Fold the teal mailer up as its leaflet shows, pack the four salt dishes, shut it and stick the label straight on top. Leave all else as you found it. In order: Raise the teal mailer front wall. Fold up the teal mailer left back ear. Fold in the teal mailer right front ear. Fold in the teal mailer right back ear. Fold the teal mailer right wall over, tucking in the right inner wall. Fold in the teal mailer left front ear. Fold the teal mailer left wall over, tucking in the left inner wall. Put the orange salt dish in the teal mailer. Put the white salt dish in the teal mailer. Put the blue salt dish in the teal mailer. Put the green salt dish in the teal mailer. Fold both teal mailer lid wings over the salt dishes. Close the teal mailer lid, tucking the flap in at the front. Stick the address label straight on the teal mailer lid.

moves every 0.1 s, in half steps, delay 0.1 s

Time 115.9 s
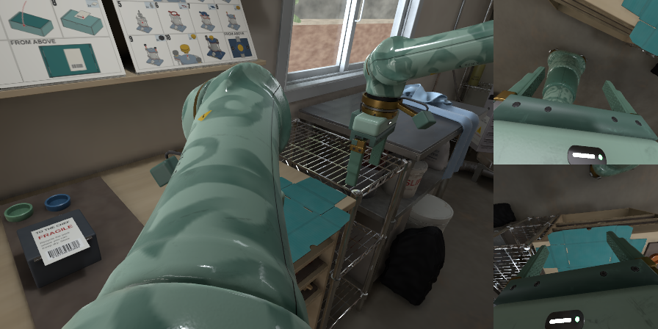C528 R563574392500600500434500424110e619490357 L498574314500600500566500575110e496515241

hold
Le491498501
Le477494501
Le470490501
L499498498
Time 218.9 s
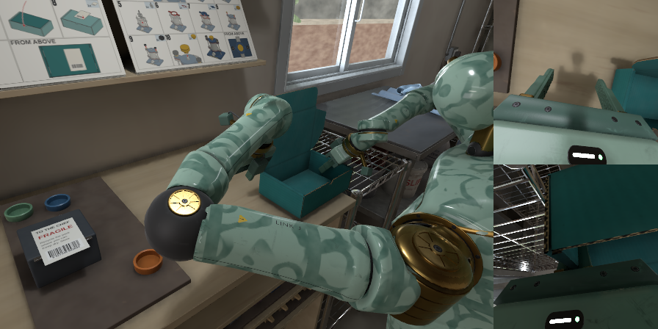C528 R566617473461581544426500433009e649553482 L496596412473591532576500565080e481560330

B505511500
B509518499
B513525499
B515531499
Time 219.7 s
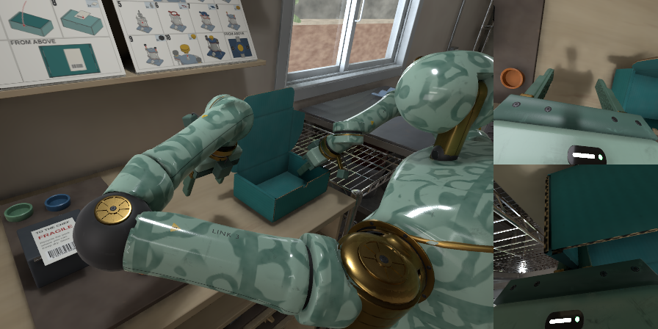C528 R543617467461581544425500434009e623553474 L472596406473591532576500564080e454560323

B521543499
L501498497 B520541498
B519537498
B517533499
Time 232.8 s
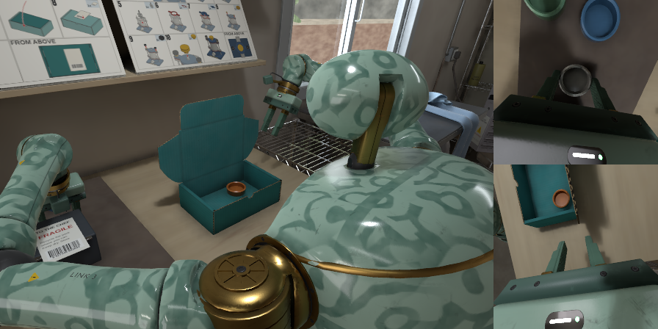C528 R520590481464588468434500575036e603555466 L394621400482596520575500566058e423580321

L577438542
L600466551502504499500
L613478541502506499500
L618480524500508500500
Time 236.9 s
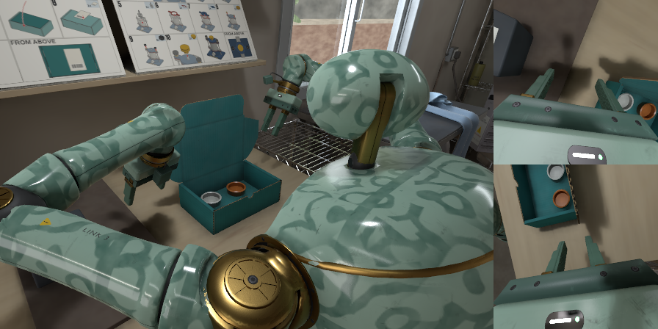C528 R521590481464588468434500575036e603555466 L436604406467591526560500580079e425564327

L378526527500492500500
L378524530499492503500
L378524527499492503500
L377524526501490502500
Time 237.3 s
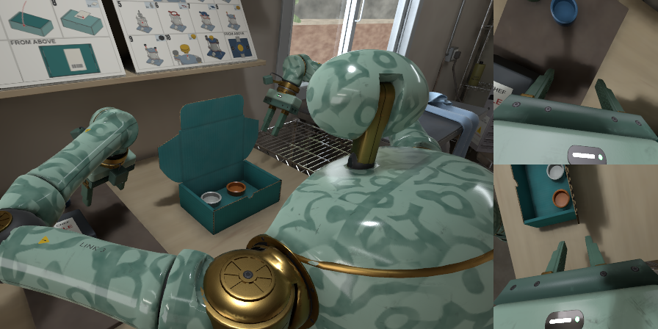C528 R521590481464588468434500575036e603555466 L409609413466591523556500583079e425572329

L374522521501488502500
L383520517502486503500
L431512509502490503500
L477502501
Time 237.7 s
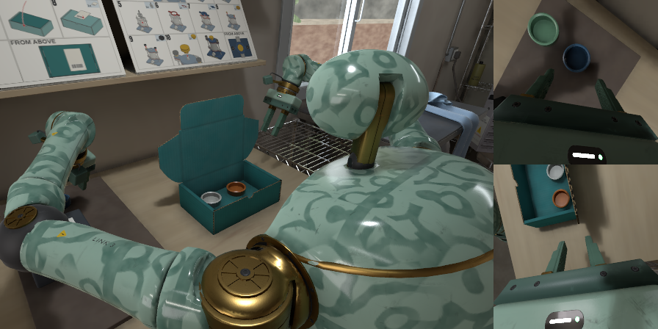C528 R520591481464588468434500575036e603555466 L387614417464591520548500587079e427575338

L497498499
hold
hold
hold
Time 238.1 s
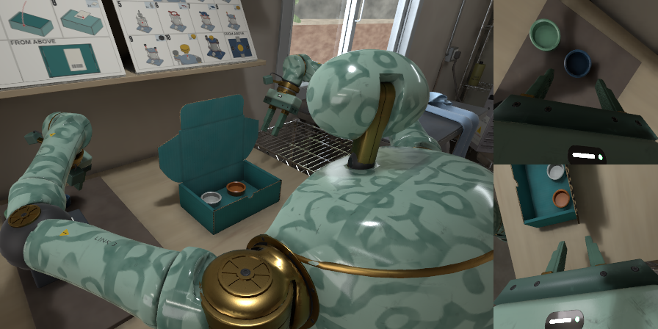C528 R520590481464588468434500575036e603555466 L386614417463591520548500588079e427575337

L470514513
L446530524
L462536519
L487528506501500502493
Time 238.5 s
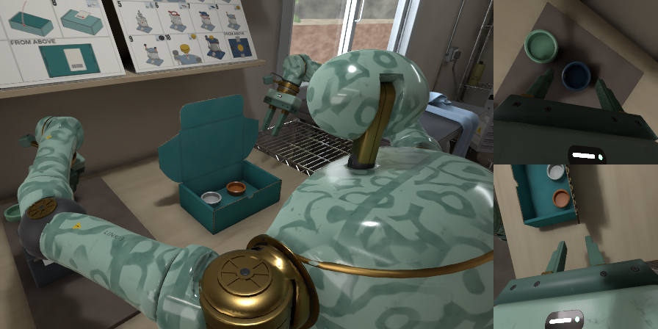C528 R520591481464588468434500575036e603555466 L379619421464591520548500588079e431577345

L499514498501500502500
L502506499
hold
hold
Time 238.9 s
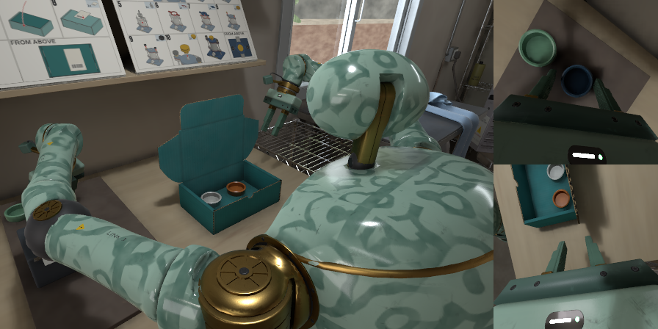C528 R520590481464588468434500575036e603555466 L379621421463591520548500588072e431578345

L502498499500500500479
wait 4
L501498497500500500490
hold
hold
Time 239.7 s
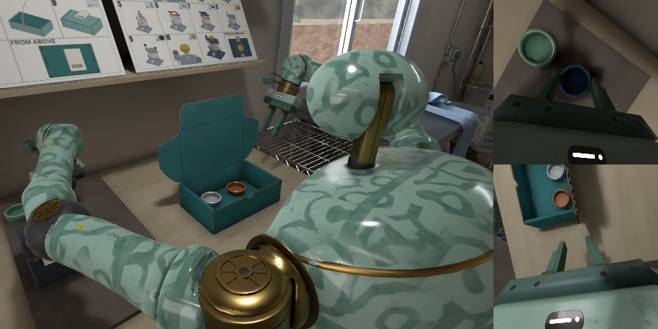C528 R520590481464588468434500575036e603555466 L379621421463591520548500588057e431578345

hold
L537466487500502500500
L574438474500504500500
L601444470500508500500e477476438
L618464475499512498500e484478448
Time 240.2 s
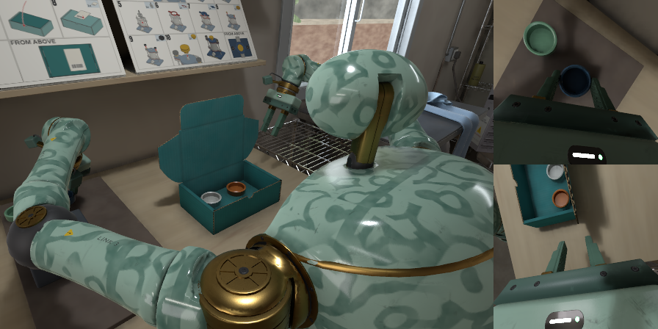C528 R520590481464587468434500575036e603555466 L389613417463590522550500587057e426575334

L626476475499512498500
L626476472499510498500
L626474468498508497500
L623474467498506497500
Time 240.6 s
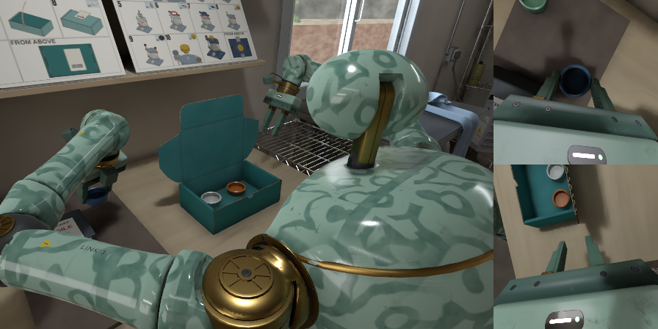C528 R520590481464587468434500575036e603555466 L416608411464590525557500582057e424570327

L624474469499506498500
L625474473499506498500
L625480495499506498500
L627488520499508498500
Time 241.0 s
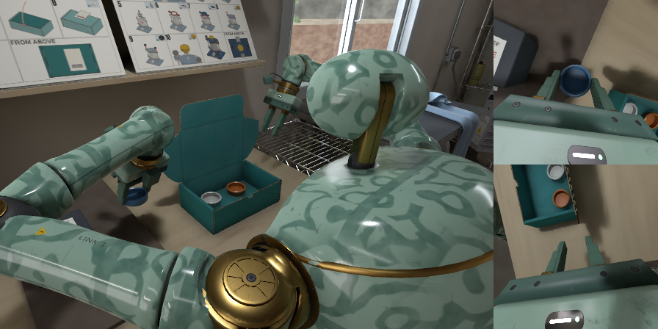C528 R520590481464588468434500575036e603555466 L443602405466590526561500579057e426561330

L621494543499510498500
L616498556499512498500
L615500562501512497500e556486600
L616500564502512499500e564492597
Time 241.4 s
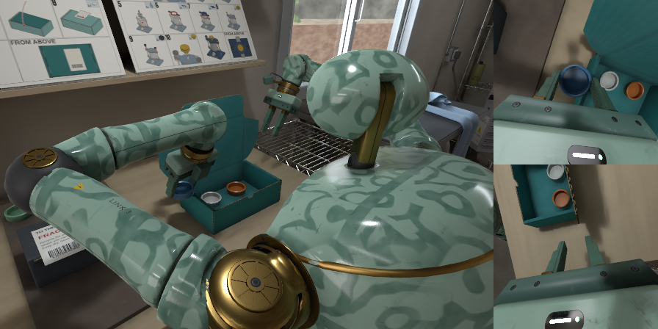C528 R520591481464588468434500575036e603555466 L469602415468591527567501575057e437554351

L616500564502512499500e572492591
L615502562502512499500e580496586
L611514563502512499500e584508581
L600534558503510501500e577528571
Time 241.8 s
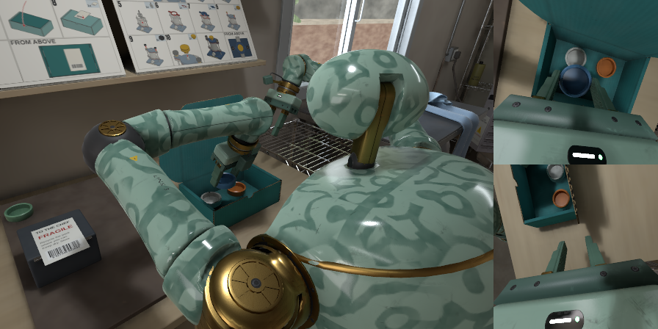C528 R521590481464588468434500575036e603555466 L495603428471591530573501569057e455553370

L565572543e548556549
L532598526502504499500e524574532
L511582509
L502550503
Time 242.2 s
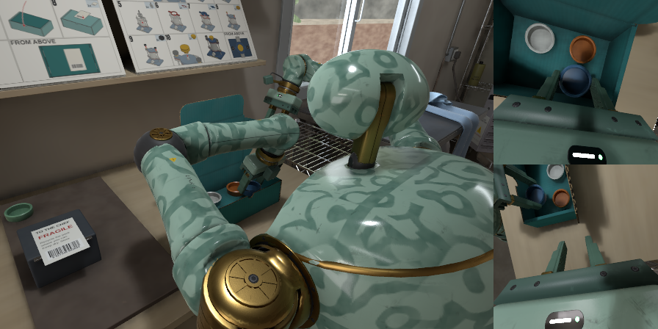C528 R521590481464588468434500575036e603555466 L507619436472591531575501566057e462566378

L498524504
L493514507
L493508507
L493510505500500500515
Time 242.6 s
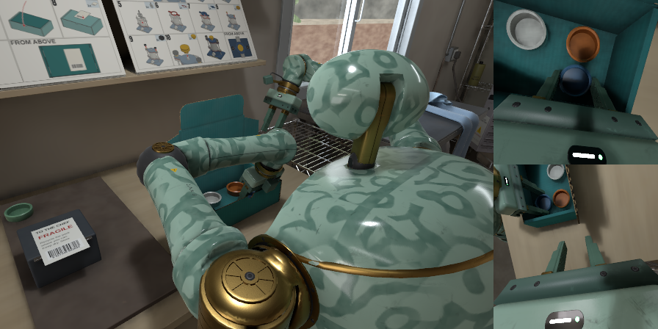C528 R521590481464588468434500575036e603555465 L506624438473591532576500565057e462568378

hold
hold
hold
hold
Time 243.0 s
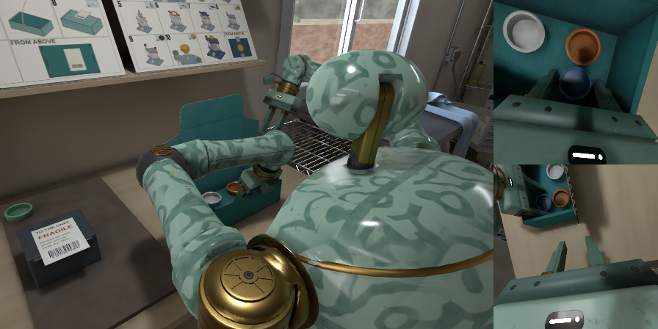C528 R520591481464588468434500575036e603555466 L505625438473591532576500565072e462569378

hold
hold
L502444499
L500390493
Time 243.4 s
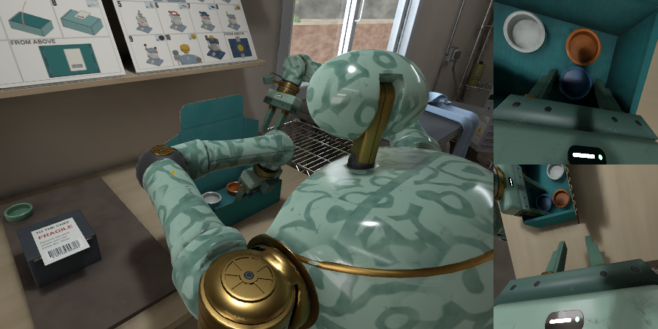C528 R520591481464588468434500575036e603555466 L505624438473591532576500565072e462566378

L481382479501498502500e486424476
L456400467501496502503
L422442454501496502500
L398482439502496503500
